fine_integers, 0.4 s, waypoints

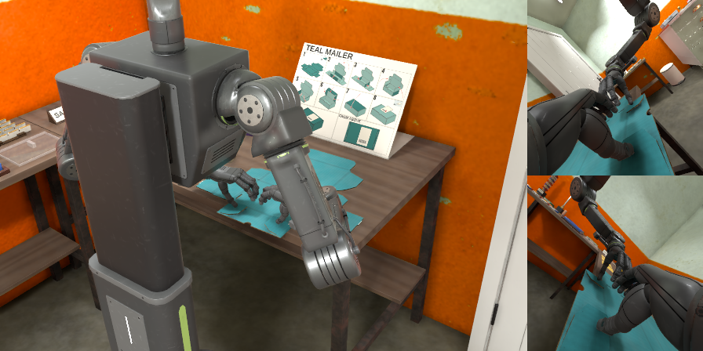R 306 -41 38, 10 54 -84, 15 83 54, 54, tips 12 6 105, 18 72 105, 3 72 105, -10 73 102, -23 73 92. L 307 50 38, 10 -53 -84, -15 83 -54, 55, tips 13 -6 104, 17 -73 105, 4 -73 105, -10 -73 102, -23 -74 92. Base. Camera -688 -763 879, 69 51 -51, 58 -81 -3
30595,-4077,3793,2624,29518,8728,5360,1245,619,10455,1759,7236,10533,350,7242,10522,-1029,7305,10213,-2295,7339,9217,30657,5023,3788,-2632,29527,-8707,5455,1274,-585,10419,1723,-7320,10518,354,-7279,10523,-1031,-7301,10210,-2289,-7383,9206,0,0,0

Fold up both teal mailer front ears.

30710,-7612,6597,2629,29514,8717,5333,1283,580,10503,1750,7226,10522,354,7257,10525,-1034,7324,10214,-2318,7621,9124,30654,8566,6610,-2633,29518,-8706,5350,1257,-652,10526,1727,-7303,10518,352,-7262,10521,-1034,-7284,10209,-2333,-7541,9127,1,13,1
